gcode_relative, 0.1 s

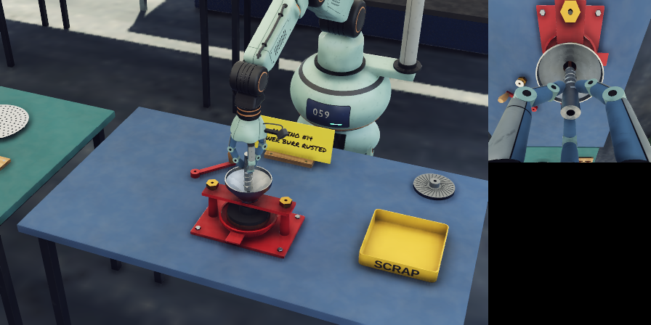R 624 -67 990, 0 0 -100, 87 -50 0, 16, tips 0 -15 147, 15 9 147, -14 8 147. Base. Camera 2041 475 2047, -77 -30 -57, -36 93 0

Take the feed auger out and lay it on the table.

G91 G1 X-0.2 Y-0.1 Z19.8 A0.0 B0.0 C0.0 S1.6
